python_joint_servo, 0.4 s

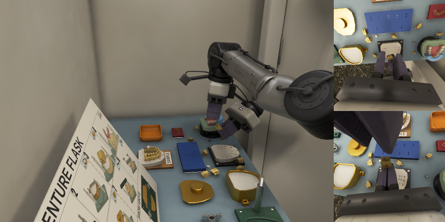R joints -5 -8 -9 98 19 -46 -34, 483 -58 89, 69 42 -58, 52 -85 0, 1. L joints 44 3 -61 79 33 -96 61, 517 -40 161, 12 1 -99, 6 -100 -1, 21. Torso joints 458. Base. Camera 474 751 501, 21 -90 -39, -97 -22 -1
right.servo_j([-0.083, -0.133, -0.158, 1.715, 0.326, -0.803, -0.586])
right.gripper.move(0.001)
left.servo_j([0.765, 0.050, -1.064, 1.373, 0.570, -1.676, 1.073])
left.gripper.move(0.021)
torso.move(0.458)
base.move(0.000, 0.000, 0.000)

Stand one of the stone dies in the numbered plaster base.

right.servo_j([-0.164, -0.176, -0.208, 1.640, 0.387, -0.461, -0.623])
right.gripper.move(0.000)
left.servo_j([0.820, 0.088, -1.082, 1.298, 0.845, -1.676, 0.510])
